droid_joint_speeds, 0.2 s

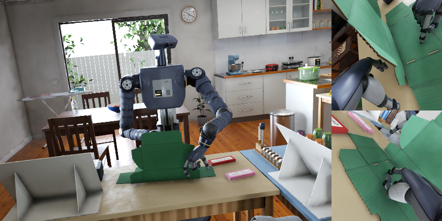R joints -4 12 -42 109 -7 -50 19, 401 15 -3, 17 11 -98, 86 48 20, 0, tips 33 78 94, 29 110 121, 5 41 64, -10 37 59, -22 38 55. L joints 43 26 -41 70 67 -76 -55, 582 165 63, -3 14 -99, -23 96 14, 89, tips 15 5 124, 24 -98 125, 6 -98 125, -10 -40 66, -22 -39 60. Torso joints 751. Base. Camera 1850 113 659, -98 -6 -21, -4 99 -9

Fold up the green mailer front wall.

[0.00, 0.00, 0.00, 0.00, 0.00, 0.00, 0.00, 1.00, 0.000, 0.000, 0.000, 0.000, 0.000, 0.000, 0.000, 0.000, 0.000, 0.000, 0.000, 0.000, 0.000, 0.000, 0.000, 0.00, 0.00, 0.00, 0.00, 0.00, 0.00, 0.00, 0.11, 0.000, 0.011, 0.000, -0.011, -0.010, -0.001, -0.003, 0.068, -0.010, 0.000, 0.000, 0.000, 0.000, 0.000, 0.000, 0.000, 0.000, 0.000, 0.00]
